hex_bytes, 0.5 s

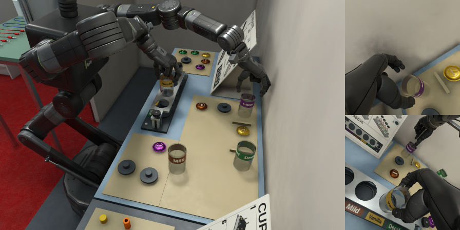R -24 525 849, 1 100 2, 97 0 -24, 48, tips 14 14 124, 23 77 125, 6 77 125, -10 43 55, -22 42 50. L 299 544 781, 0 100 0, -97 0 24, 70, tips 15 -5 124, 24 -89 125, 6 -90 125, -10 -40 66, -22 -39 59. Base. Camera 660, 0 65 76, 100 0 0

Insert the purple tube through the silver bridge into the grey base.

7FF8049A37FB7E67FFA6A80080080080080080080080080080080080080080080080A80C9837FF80C801451800800800800800800800800800800800800800800800800800800
